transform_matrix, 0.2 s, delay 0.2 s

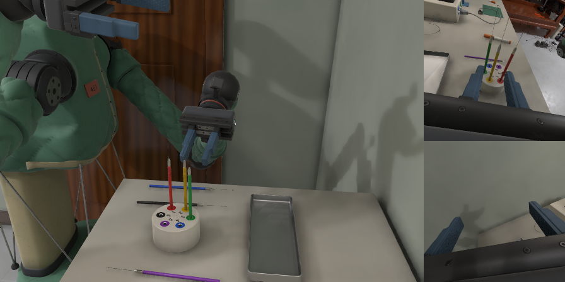R 497 -603 421, 98 -10 -15, -12 -98 -16, 110. L 540 -478 139, -16 -91 -38, -99 17 0, 34. Camera 649 -1145 493, -10 90 -43, 99 11 0
right matrix: 0.127 -0.123 0.984 0.497 -0.180 -0.979 -0.099 -0.603 0.975 -0.165 -0.146 0.421; gripper: 0.110
left matrix: -0.063 -0.985 -0.160 0.540 -0.370 0.172 -0.913 -0.478 0.927 0.002 -0.376 0.139; gripper: 0.034

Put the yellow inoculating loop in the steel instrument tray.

right matrix: 0.126 -0.122 0.984 0.497 -0.179 -0.979 -0.099 -0.604 0.976 -0.164 -0.145 0.421
left matrix: -0.063 -0.985 -0.160 0.535 -0.371 0.171 -0.913 -0.499 0.927 0.002 -0.376 0.130; gripper: 0.019
